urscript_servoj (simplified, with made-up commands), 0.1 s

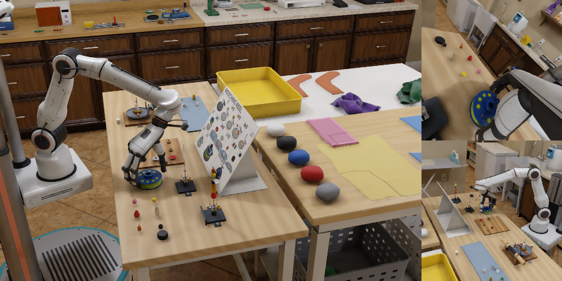R joints 43 18 97 -64 111 100, 323 -403 40, 0 0 -100, -99 -12 0, 116, tips 21 -2 177, 34 135 178, 9 135 178, -14 57 94, -30 56 84. Torso joints 383. Base. Camera -246 -1810 999, 46 75 -48, 85 -53 -2
servoj([0.7496, 0.3156, 1.6863, -1.1087, 1.9384, 1.7434])
rq_move(38)
set_thumb([0.021, -0.002, 0.177])
set_index([0.034, 0.135, 0.178])
set_middle([0.009, 0.135, 0.178])
set_ring([-0.014, 0.057, 0.094])
set_little([-0.030, 0.056, 0.084])
set_torso([0.383])
set_base([0.000, 0.000, 0.0000])

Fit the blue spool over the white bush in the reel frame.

servoj([0.7509, 0.3201, 1.6995, -1.0951, 1.9119, 1.7649])
rq_move(39)
set_thumb([0.022, -0.002, 0.177])
set_middle([0.009, 0.136, 0.178])
set_ring([-0.014, 0.057, 0.093])
set_little([-0.030, 0.055, 0.085])
set_base([0.000, 0.000, -0.0001])
